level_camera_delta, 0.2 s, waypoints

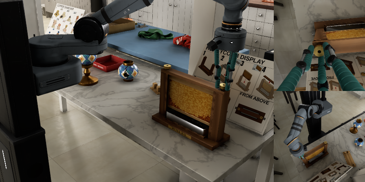R 314 437 1013, 1 100 0, -98 1 18, 28. Base. Camera 1424, 0 42 91, 100 -1 0

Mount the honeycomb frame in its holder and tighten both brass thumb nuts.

R500500500500546500489 B500500500
